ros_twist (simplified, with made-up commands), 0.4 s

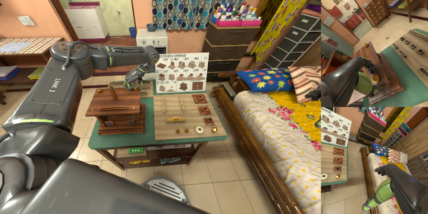R 409 -321 1182, 0 0 -100, 96 -26 0, 96, tips 15 -12 123, 21 106 124, 4 106 125, -13 107 122, -28 104 102. L 535 325 981, 0 0 -100, 41 -91 0, 37, tips 15 -21 124, 24 -73 125, 6 -73 125, -10 -40 66, -21 -39 60. Base. Head 18 50. Camera 97 23 1417, 61 20 -77, 31 -95 0

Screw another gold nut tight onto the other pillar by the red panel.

right_twist: {linear: {x: 0.000, y: -0.001, z: 0.000}, angular: {x: 0.00, y: 0.00, z: 0.00}}
right_gripper: {position: 0.096}
right_thumb: {thumb_x: 0.000, thumb_y: 0.000, thumb_z: 0.000}
right_index: {index_x: 0.000, index_y: 0.000, index_z: 0.000}
right_middle: {middle_x: 0.000, middle_y: 0.000, middle_z: 0.000}
right_ring: {ring_x: 0.000, ring_y: 0.000, ring_z: 0.000}
right_little: {little_x: 0.000, little_y: 0.000, little_z: 0.000}
left_twist: {linear: {x: 0.000, y: 0.000, z: 0.000}, angular: {x: 0.00, y: 0.00, z: 0.00}}
left_gripper: {position: 0.027}
left_thumb: {thumb_x: 0.002, thumb_y: -0.022, thumb_z: -0.002}
left_index: {index_x: -0.002, index_y: 0.013, index_z: -0.001}
left_middle: {middle_x: 0.000, middle_y: 0.014, middle_z: -0.001}
left_ring: {ring_x: 0.000, ring_y: 0.000, ring_z: 0.000}
left_little: {little_x: 0.000, little_y: 0.000, little_z: 0.000}
cmd_vel: {linear: {x: 0.000, y: 0.000}, angular: {z: 0.000}}
head: {pan: 0.00, tilt: 0.00}
